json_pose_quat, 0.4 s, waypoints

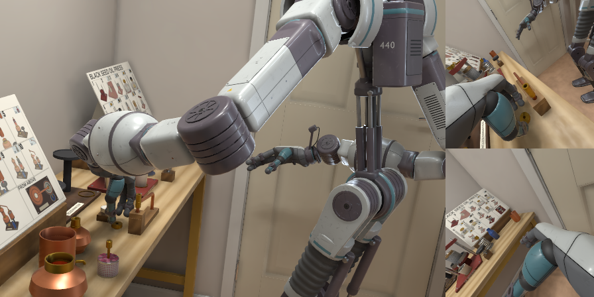R 390 -166 68, 37 83 -42, 87 -46 -16, 119, tips 21 -14 152, 30 130 154, 6 130 154. L 412 457 37, 0 0 -100, -35 94 0, 38, tips 21 -29 153, 34 -87 155, 9 -87 155. Base. Camera -663 1419 634, 59 -76 -26, -77 -63 11
{"right": {"position": [0.390, -0.166, 0.068], "rotation": [0.332, -0.742, -0.397, -0.425], "gripper": 0.119, "thumb": [0.021, -0.014, 0.152], "index": [0.030, 0.130, 0.154], "middle": [0.006, 0.130, 0.154]}, "left": {"position": [0.412, 0.457, 0.037], "rotation": [0.002, -0.176, 0.984, -0.001], "gripper": 0.038, "thumb": [0.021, -0.029, 0.153], "index": [0.034, -0.087, 0.155], "middle": [0.009, -0.087, 0.155]}, "base": [0.000, 0.000, 0.000]}

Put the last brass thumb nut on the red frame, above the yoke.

{"right": {"middle": [0.006, 0.130, 0.155]}, "left": {"position": [0.411, 0.457, 0.014], "thumb": [0.022, -0.028, 0.153], "middle": [0.009, -0.087, 0.154]}}
